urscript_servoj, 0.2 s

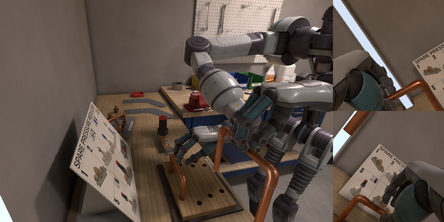R joints 96 17 -117 104 11 -96 115, 731 27 991, 54 -21 -81, 81 -14 58, 23, tips 21 36 153, 34 80 154, 9 80 154. L joints 72 64 -60 120 31 -52 57, 737 252 1199, 49 -9 -87, -86 14 -50, 10, tips 21 -42 153, 33 -72 155, 9 -73 154. Torso joints 551. Base. Camera 1013 455 1394, -40 -82 -40, -91 42 3
servoj([1.6799, 0.3036, -2.0448, 1.8187, 0.1854, -1.6729, 2.0024]) # right
rq_move(206) # right
set_thumb([0.021, 0.036, 0.153]) # right
set_index([0.034, 0.080, 0.154]) # right
set_middle([0.009, 0.080, 0.154]) # right
servoj([1.2571, 1.1231, -1.0390, 2.0942, 0.5334, -0.9121, 0.9904]) # left
rq_move(234) # left
set_thumb([0.021, -0.042, 0.153]) # left
set_index([0.033, -0.072, 0.155]) # left
set_middle([0.009, -0.073, 0.154]) # left
set_torso([0.551])
set_base([0.000, 0.000, 0.0000])

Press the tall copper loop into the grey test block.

servoj([1.6786, 0.3056, -2.0450, 1.8189, 0.1835, -1.6691, 2.0045]) # right
rq_move(205) # right
set_thumb([0.021, 0.037, 0.153]) # right
servoj([1.2564, 1.1244, -1.0390, 2.0945, 0.5341, -0.9109, 0.9906]) # left
rq_move(255) # left
set_thumb([0.025, -0.063, 0.146]) # left
set_index([0.031, -0.060, 0.151]) # left
set_middle([0.008, -0.065, 0.151]) # left
set_base([0.000, 0.000, 0.0003])
